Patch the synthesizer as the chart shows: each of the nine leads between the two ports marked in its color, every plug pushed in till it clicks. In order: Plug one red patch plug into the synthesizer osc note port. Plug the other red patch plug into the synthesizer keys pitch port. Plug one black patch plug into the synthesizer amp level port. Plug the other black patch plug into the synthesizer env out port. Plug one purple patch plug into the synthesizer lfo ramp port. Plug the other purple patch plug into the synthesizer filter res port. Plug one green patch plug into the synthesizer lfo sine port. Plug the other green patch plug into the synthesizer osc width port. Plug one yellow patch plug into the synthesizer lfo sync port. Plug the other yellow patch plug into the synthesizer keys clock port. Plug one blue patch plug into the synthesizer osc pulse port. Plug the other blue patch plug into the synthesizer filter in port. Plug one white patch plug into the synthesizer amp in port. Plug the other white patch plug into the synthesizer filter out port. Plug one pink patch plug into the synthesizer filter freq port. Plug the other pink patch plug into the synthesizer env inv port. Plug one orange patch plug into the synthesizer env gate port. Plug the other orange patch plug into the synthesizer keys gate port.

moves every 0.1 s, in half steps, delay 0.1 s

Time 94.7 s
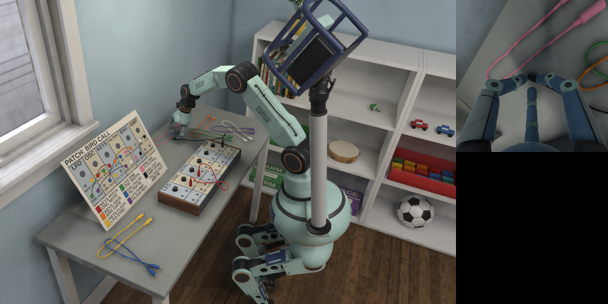C535 R452753636473596504595527487018t500482647i515508646m486508647e522648583

R503444477
R504458471
R501478472
R501494478
R500498485
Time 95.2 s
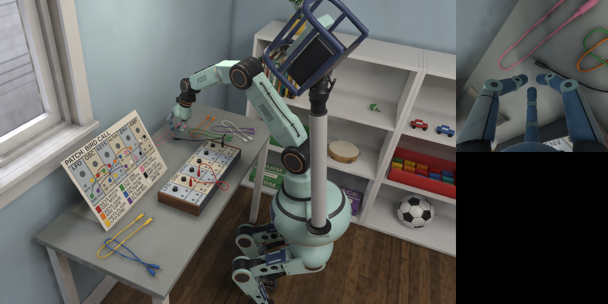C535 R453743630473596504595527487017t500483646i515508646m486508647e526641578

hold
R501500498
hold
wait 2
R501516513500492500500
R499532528500486500500
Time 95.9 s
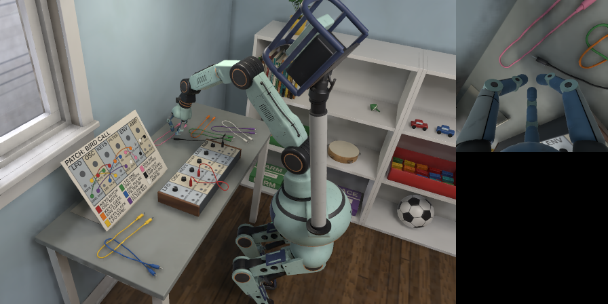C535 R453743629474596504595527487017t500483646i515508646m486508647e526640577

R499544532500486500500
R501550529500486500500
R500546520
R500538509500496500500
R501526503
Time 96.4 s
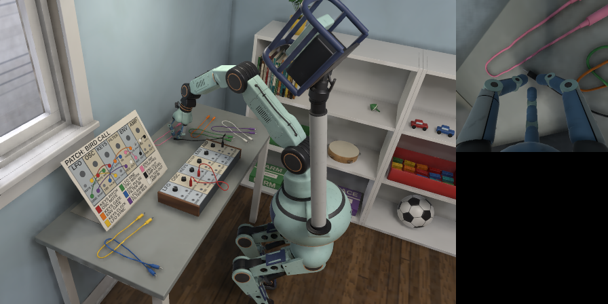C535 R453754636474596500596526498017t500483646i515508646m486508647e523649584

R500516500
R500508500
hold
hold
Rt500499501
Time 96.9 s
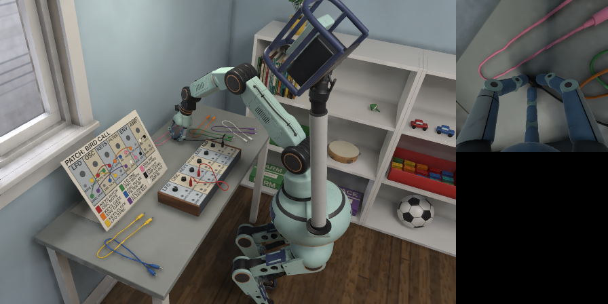C535 R453757636473596500596527499017t500484646i515508646m486508647e522650585

R498506499
R496506498
R495506498
R494506499
Rt500498502
R498506499t500498502
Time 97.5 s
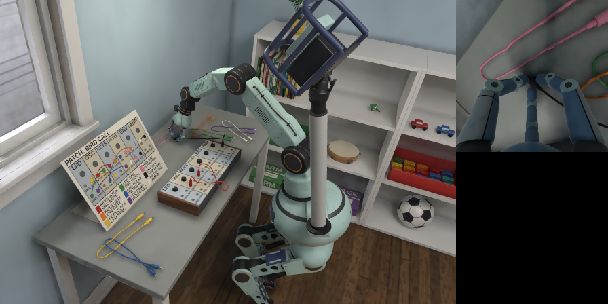C535 R452758636473596500596527499017t500484646i515508646m486508647e521651585

Rt500498501
hold
Rt500497501
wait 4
R501502498
R501498498
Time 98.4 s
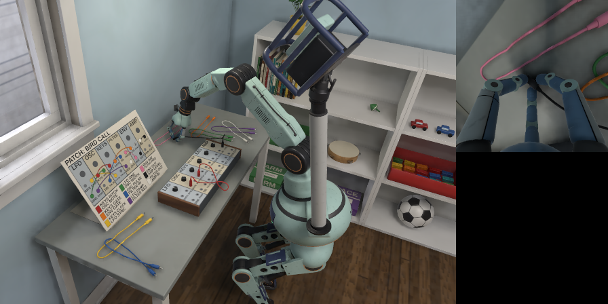C535 R452758636473596500596527499017t500483647i515508646m486508647e521651585

R500490500
R498480499
R499474497t500501500
R502468495t500502499
R504452486
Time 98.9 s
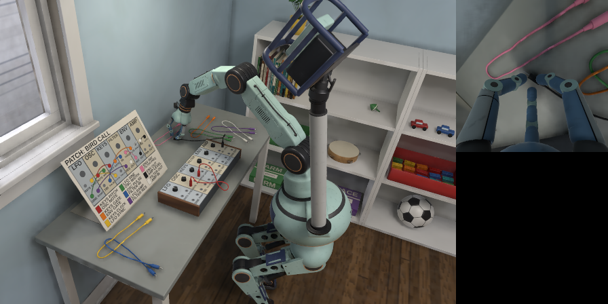C535 R452753636473596500596527498018t500482648i515508646m486508647e522649584

R505442478
R508454473
R508480473
R504494480
R504498486
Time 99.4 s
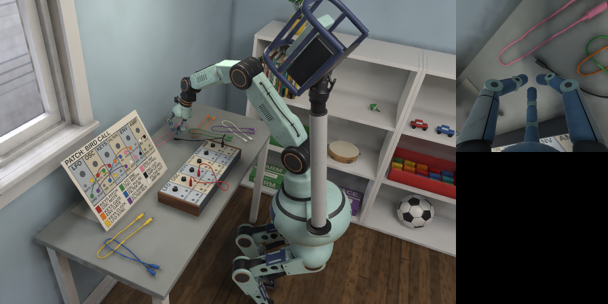C535 R453743630473596500596527498017t500483647i515508646m486508647e526641578

hold
R501500498
R501502498
hold
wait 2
R498514514
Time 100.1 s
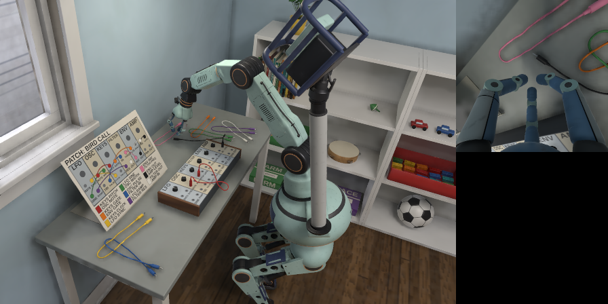C535 R454743628474596500596526498017t500483647i515508646m486508647e527640577

R494532528500502500500
R494544533500504500500
R496550529
R498546519
R499538508
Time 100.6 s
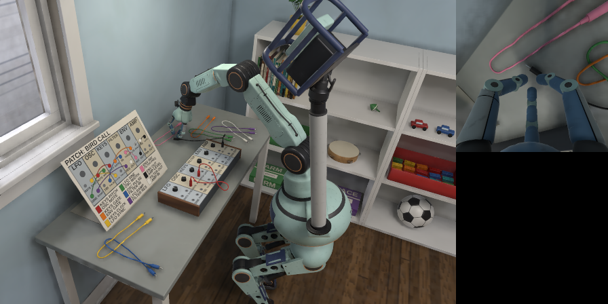C535 R453750634474597500597526497017t500483647i515508646m486508647e523647583

R499526502
R500516500
R500508500
hold
hold
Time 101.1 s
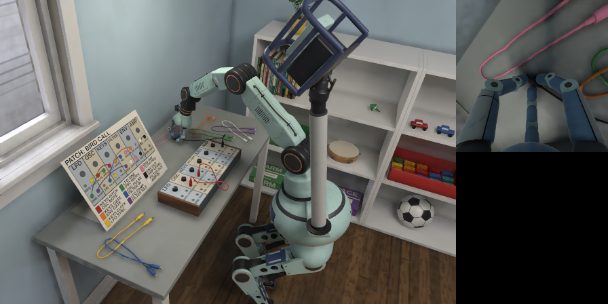C535 R453757636473596501596527497017t500483646i515508646m486508647e522650584

R498506499
R496506498t500499501
R494506499
hold
R498506499
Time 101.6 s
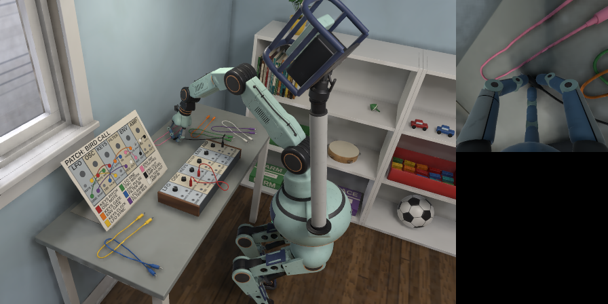C535 R452758636473596501596527497017t500484646i515508646m486508647e521651585

hold
hold
Rt500498501
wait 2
Ri486492495m514492495
hold
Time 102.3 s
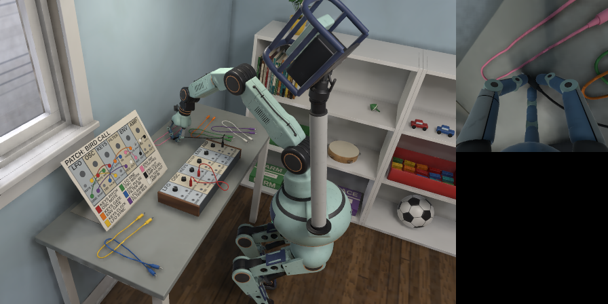C535 R451758636473596501596527497017t500483647i515508646m486508647e521651585

Ri486492495m513493494
Ri484493493m517492491
Rt500501500m517494491
hold
hold
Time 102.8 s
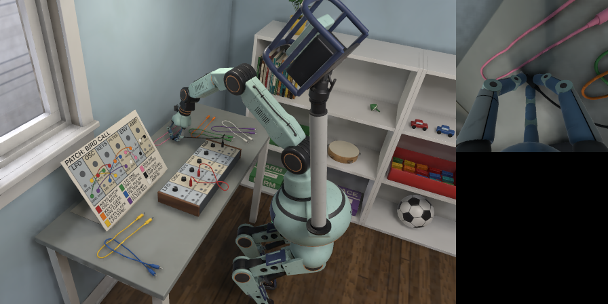C535 R452758636473596501596527497012t500481647i512504647m489503646e521651585

hold
hold
R504484495
R508460491
R515432487500496491500
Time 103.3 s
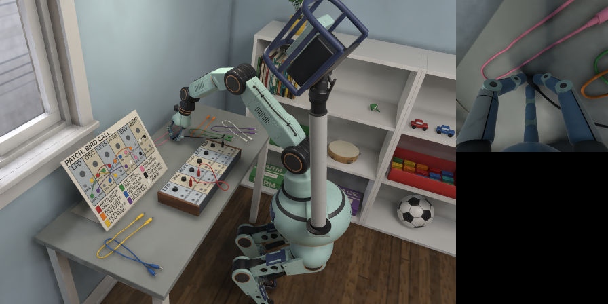C535 R452756635473596501596527497012t500480648i512503647m490502646e522650584

R520412485500492485500
R521398483499488478500
R522390479499484471500
R529390473501482468500
R538396469503482464500
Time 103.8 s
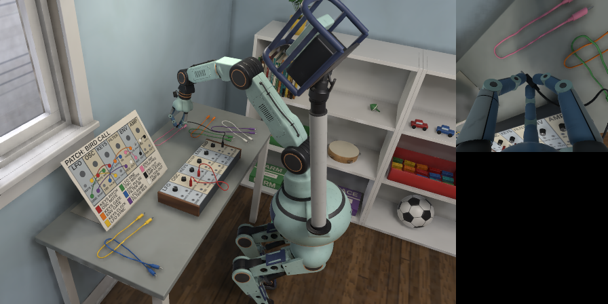C535 R457736631485599499599515504012t500480648i512503647m490502646e526641578

R552414455503480462500
R566436444506478461500
R576460435506478461500
R584480428509478460500
R587494427511478461500
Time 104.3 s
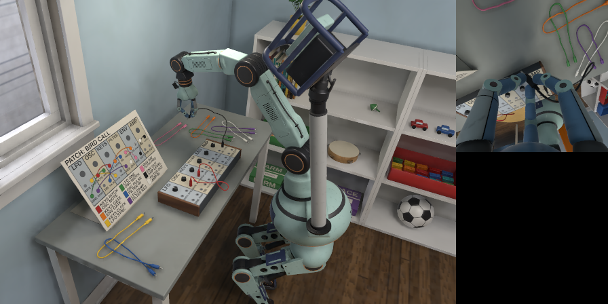C535 R474712618521598504595479524012t500480648i512503647m490502646e531632567

R589498426511478461500
R589502426512480462500
R587506427513482466500
R584522428514482469500
R580542432513482471500
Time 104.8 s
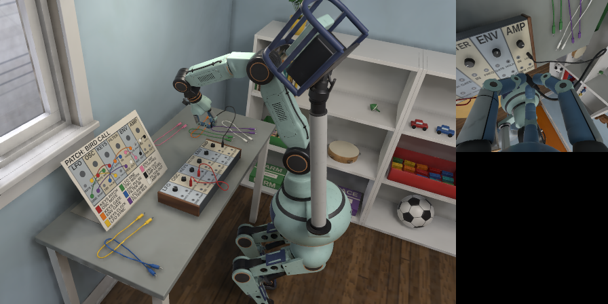C535 R498712598549584521576446536012t500480648i512503647m490502646e540623553

R559566450510486476500
R539582465508490482500
R521576481505494489500
R511562490
R506542496
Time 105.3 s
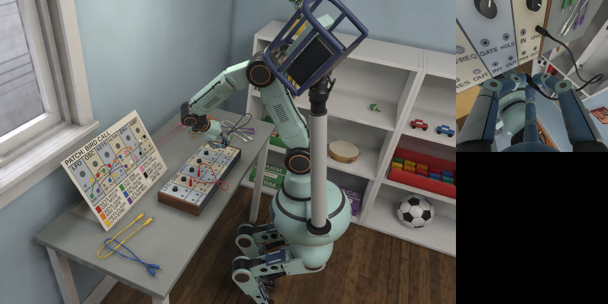C535 R513728586561571536559430539012t500480648i512503647m490502646e536625549

R503526497500500500500
R501514498
R500506500
R500502500
hold
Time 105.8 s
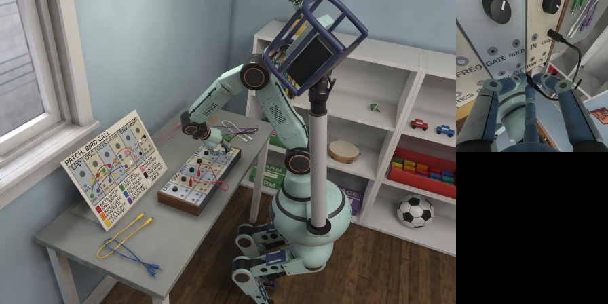C535 R513735586561570536559429539012t500480648i512503647m490502646e532627550

hold
hold
hold
R501508503502500501500
R501514503505500504500
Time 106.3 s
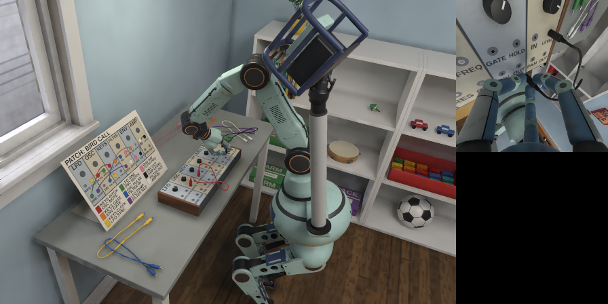C535 R513736586561571536559429539012t500480648i512503647m490502646e532627550

R501514503
R500510500502500501500
R500510500
R500508500
R500506500
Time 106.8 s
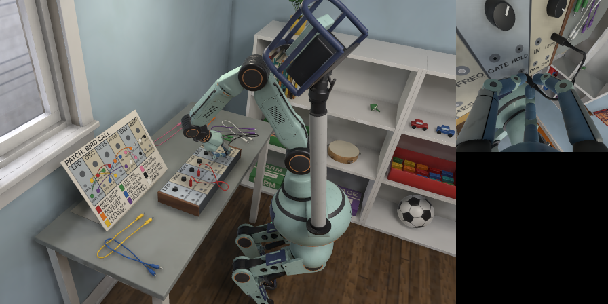C535 R514739586560571537560429537012t500480648i512503647m490502646e531628550

R500504500
hold
hold
hold
hold
hold
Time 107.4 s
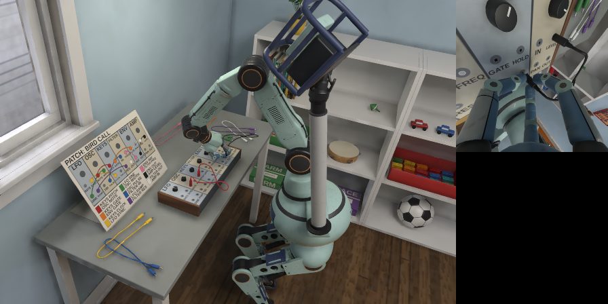C535 R514739586560571538560429537012t500481648i512503647m490502646e530629550

hold
R498502499
R498504499
R498506499
R498508499
R498508499
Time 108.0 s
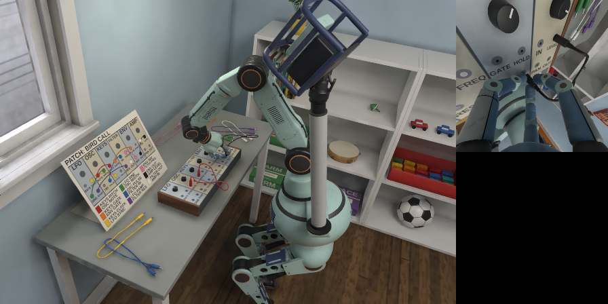C535 R513740586560571538560429537012t500481648i512504647m490502646e530629550

R499508502
hold
hold
hold
hold
hold
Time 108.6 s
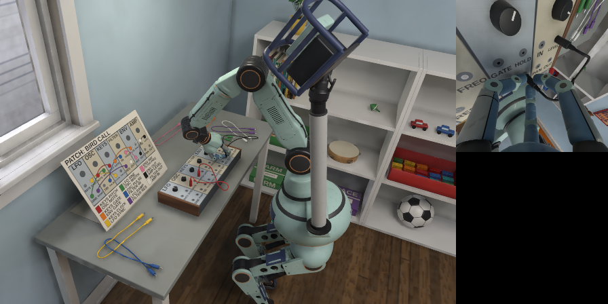C535 R513741586560571538560429537011t500481647i512504647m490502646e529629551

hold
R500502500494500508500i492498496m508498496
R502500501488500517500t500501500i499500500m501500500
R505498504479500532500t500497500i502501500m498501500
R507494505471500546500t500495500i503502500m497502500
R509492504464500556500t500495500i506505499m493505500
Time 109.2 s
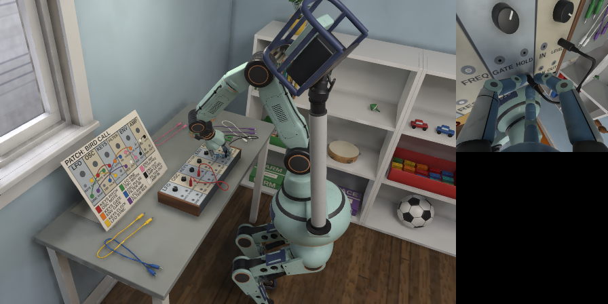C535 R513741586550581531569441542013t500482647i514504648m489503647e536625551

R509492504462500557500t500500499i505505499m493506500
R507494505468500549500i503504499m496505500
R504496506476500540500i500502500
R504498506484500526500t500501500
R503498503492500514500m500501500
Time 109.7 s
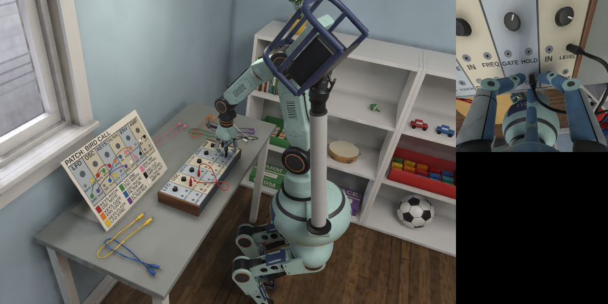C535 R514740586507600504585492552025t500479646i518510646m482509646e557615548

hold
R501500498499500502500
hold
R500502500
Rt500505500i495498500m504498500
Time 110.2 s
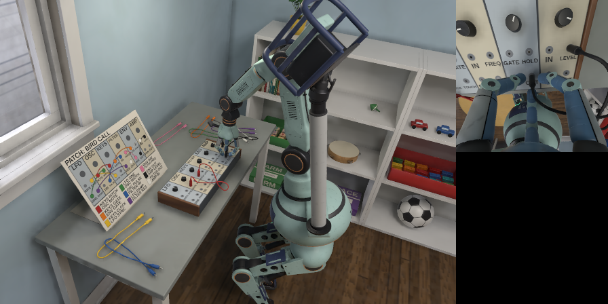C535 R514740587500600500585500552024t500479647i518510647m482510646e559615547

hold
R499502497t500505500i495497500
Rt500505500i495497500m504498500
R500502500t500505500i495497500m504498500
Rt500505500i495497500m504498500
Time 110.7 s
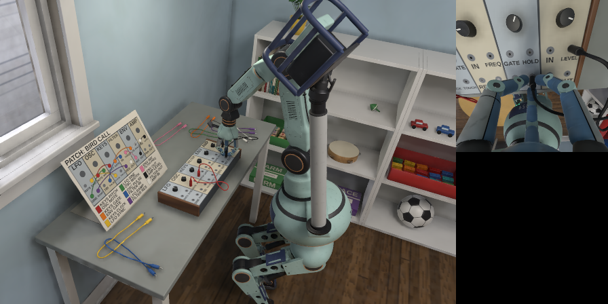C535 R514741586500600500585500552012t500487647i512507647m487507646e559615547

Rt500505500i500499499m504498500
Rt500508496i489493493m510494494
Rt500516490i478487484m520488486
R500506500t500517489i476486483m521488484
R498510499t500515491i479488486m519489487
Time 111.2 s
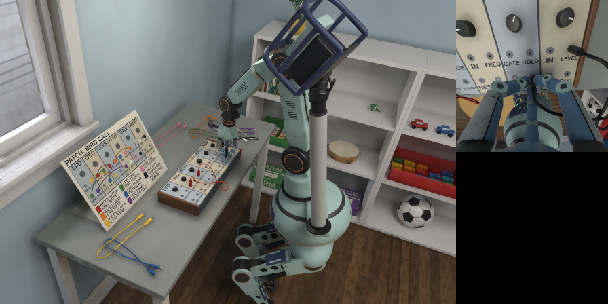C535 R514741587500600500585500552006t500490646i510506646m490506646e559615547

R499514497t500516490i478487484m520489486
R499516497t500518489i475486482m522487484
R501518498t500520487i473485479m524486481
R501520498i472484478m526485480
hold
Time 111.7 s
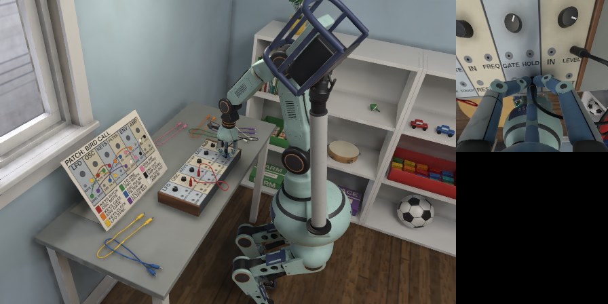C535 R514743586500600500585500552005t500491645i509506646m490506645e557615548

Rt500520487
R501508498
R501504498
hold
hold
R501502498t500511494i485491491m514492492
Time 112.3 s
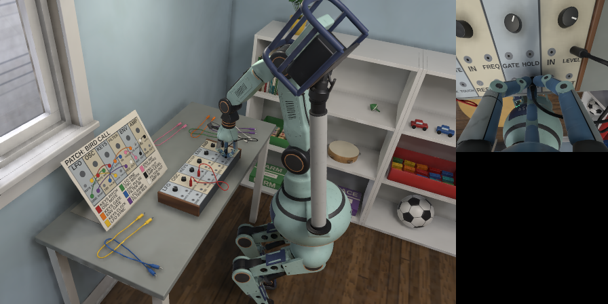C535 R514743586500600500585500552005t500490645i509505646m490506645e557615548

R501498498t500501500i499500500m501500500
R501490498t500498500i502501500m498501500
R500476500t500497500i502502500m497502500
R500456500t500498499i501501499
R500444500
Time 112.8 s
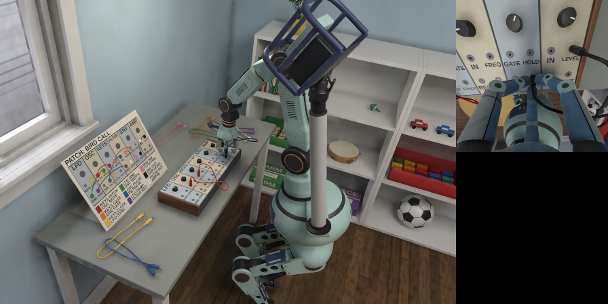C535 R514740586500600500585500552011t500488646i512507647m488507646e559615547

R502444505500498500500t500498500i502501500
R503446512498492499500t500497501m499500501
R508438526497470501500
R513428536497444503500m499500501
R519436547494426504500
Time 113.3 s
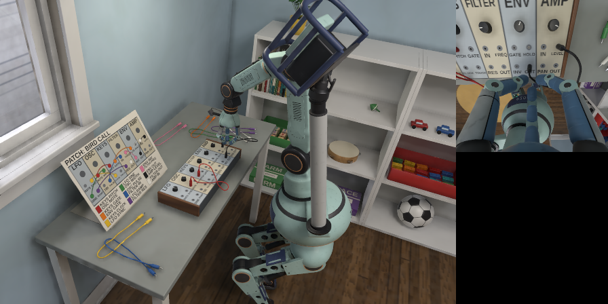C535 R515724589499600499579501561016t500484646i514508646m486508646e567613541

R523448558492414503500t500499500
R524466565492412503500
R523480567492412503500
R524492565492410499500
R523498562493410497500
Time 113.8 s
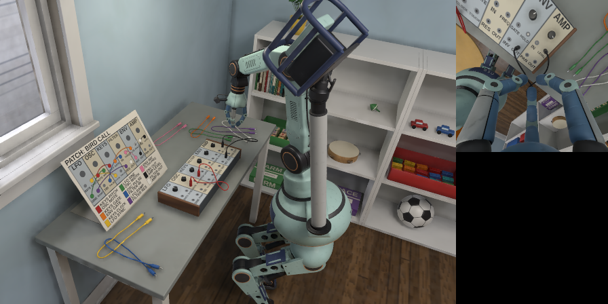C535 R520712602498600492522509597017t500483646i514508646m486508647e564613544

R522500564493410497500
R521500562493412497500
R523502562493410495500
R523502562494412493500
R524502565495412491500
